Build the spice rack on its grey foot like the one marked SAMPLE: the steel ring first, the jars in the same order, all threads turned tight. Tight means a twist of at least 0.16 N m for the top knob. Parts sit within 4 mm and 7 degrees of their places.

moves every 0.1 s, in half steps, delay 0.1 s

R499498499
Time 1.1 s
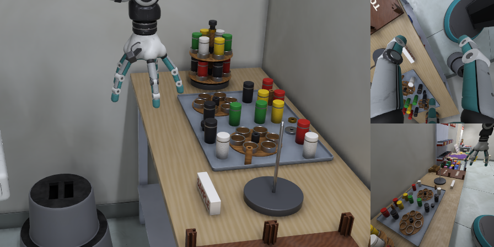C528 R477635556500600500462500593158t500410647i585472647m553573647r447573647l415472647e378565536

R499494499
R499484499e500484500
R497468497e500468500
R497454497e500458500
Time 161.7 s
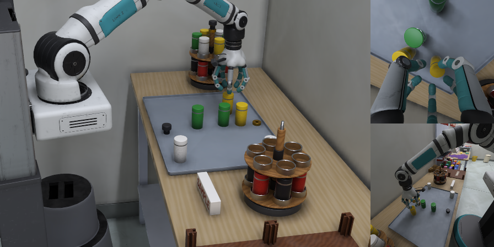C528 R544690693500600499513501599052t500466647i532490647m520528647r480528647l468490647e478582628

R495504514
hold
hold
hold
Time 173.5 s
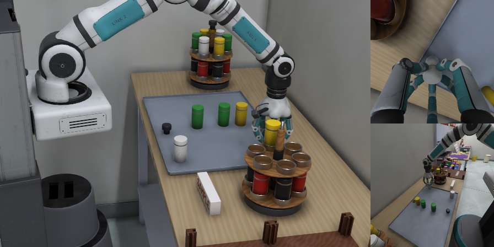C528 R572698611500600500514500599036t500474646i525492646m515521645r485521646l476492646e493574592

Rr511484490
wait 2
R500474497
R498450496
R501420493
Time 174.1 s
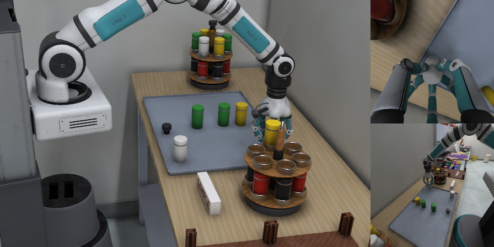C528 R572697611500600500514500599035t500474646i525492646m515521645r486520645l476492645e492573592

R503404484
R511394473500498500500
R518400457
R527412441499498501500
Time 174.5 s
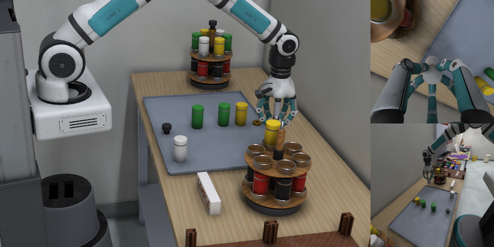C528 R574678608501600500514500599035t500474646i525492646m515521645r486520645l476492645e486565589

R533426425499496501500
R535440413
R533450406500496500500
R523454403
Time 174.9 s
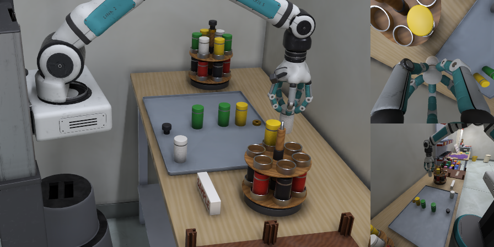C528 R580662593500600500511500599035t500474646i525492646m515521645r485520645l476492645e485563582

R511454405500498500500
R492466417500498500500
R477484433500496500500
R478508461
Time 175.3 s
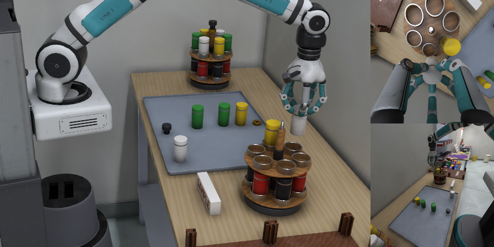C528 R583654574500600500509500600035t500474646i525492646m515521645r485520645l476492645e485562574

R491520483
R496518496
hold
hold
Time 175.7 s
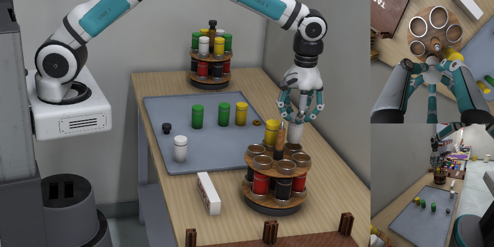C528 R580657568499600500508500600035t500474646i525492646m515521645r485520645l476492645e484561572

hold
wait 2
R499498501
hold
hold
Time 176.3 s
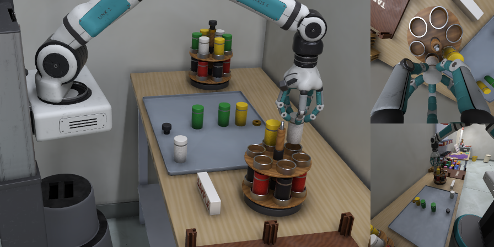C528 R580657568500600500508500600035t500474646i525492646m515521645r485520645l476492645e484561572

hold
R499514499
R499528499
R499534499
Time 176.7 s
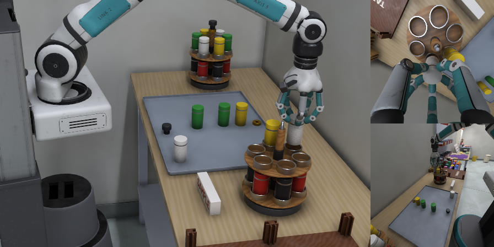C528 R580659568500600500508500600035t500474646i525492646m515521645r485520645l476492645e484561572

R499528499
R499522499
R499514499t500511495i486504493m491488493r508488493l514505493
R497506500t500504498i495502498m497496498r503496498l505502498
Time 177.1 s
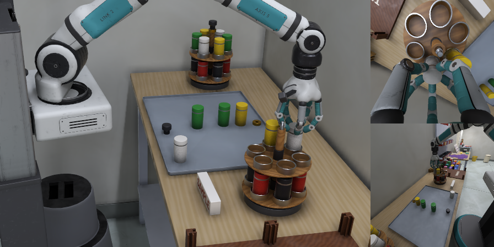C528 R580665568500600500508500600035t500474646i525492646m515521645r485520645l476492645e486563572

Rt500499500i501500500m500501500r500501500l499500500
hold
Rt500499500i501500500m501500500r499500500
Rt500499500i501500500m501500500r500500499l500499500
Rt500497500i503499500m502502500r498502500l498499500
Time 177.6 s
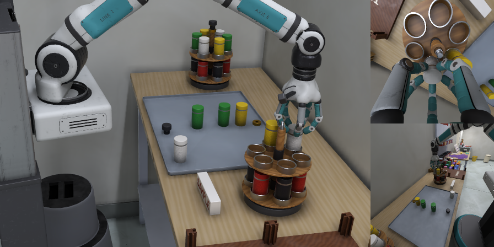C528 R580666568500600500508500600039t500472646i527491646m516523646r484522646l474492646e486563572

Rt500495500i504498500m502503500r498503500l496498500
Rt500497500i503499500
Ri501500500m500501500l498499500
Rl499500500
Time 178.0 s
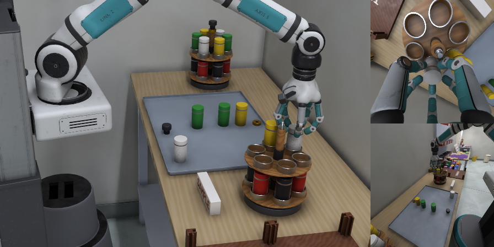C528 R580666568500600500508500600046t500468646i530490646m518525646r482525646l471491646e486563572

Rt500499500i501500500m501501500r499501500l498500500
Rr499502500
Rm501502501l498499501
Rt500499501m501501501r499501501
R499496499t500498501i501499501m501501501r499501501l498499501
R497478500t500499500
R495456506
R479442527500498500500
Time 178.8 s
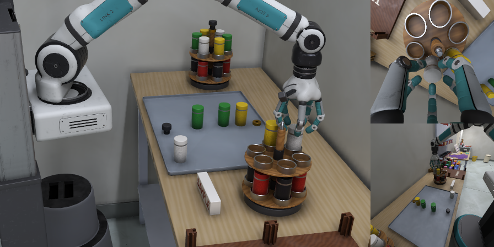C528 R580663568500600500508500600051t500466647i532489647m520527647r481527647l468489647e486563572

R462444552500494500500
R447472573500490500500
R439506582500488500500
R438526587500486500500
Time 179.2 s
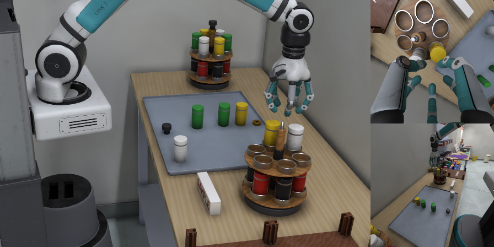C528 R572655580500600500503500600051t500466646i532489647m520527647r481527647l468489647e478555576

R438528587500486500500
R438528587500488500500
R438530584501488501500
R438530584501488501500
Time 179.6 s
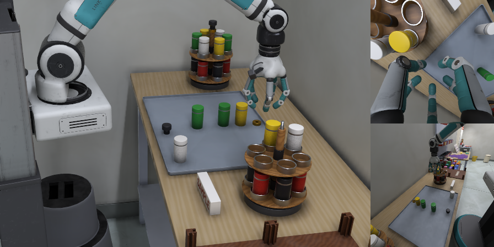C528 R559662599500600499493501600051t500466646i532489647m520527647r481527647l468489647e472551583

R438528584501488499500
R436528585501488499500
R436530585501488501500
R439530585501488501500
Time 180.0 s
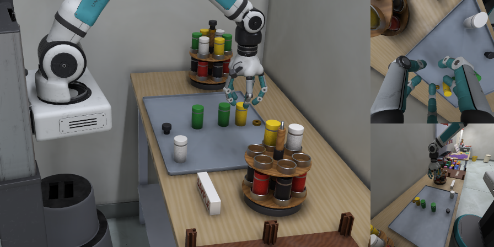C528 R547668618501600500484500599051t500466646i532489647m520527647r481527647l468489647e467548589

R441530584501488501500
R438528584500488500500
R438528584500488500500
R438528584503488500500
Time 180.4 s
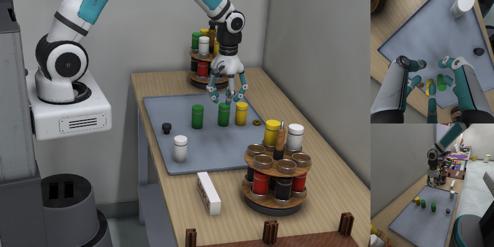C528 R534675637500600499476501597051t500466646i532489647m520527647r481527647l468489647e464549597

R439530582503488500500
R439528582501488501500
R442528579501488501500
R451534566501490501500
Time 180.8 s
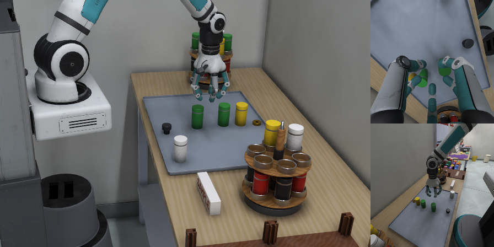C528 R521681655500600500467500594051t500466646i532489647m520527647r481527647l468489647e462551606

R464538549500492500500
R479536527
R491530510
R497518500503500500500
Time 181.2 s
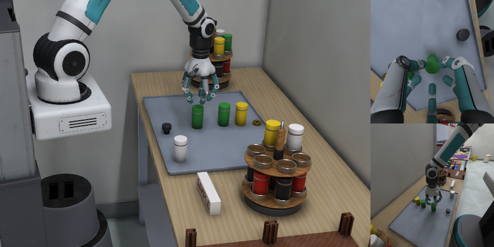C528 R515689665500600499463501593051t500466646i532489647m520527647r481527647l468489647e462555614

hold
hold
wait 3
R498498496
R500498494
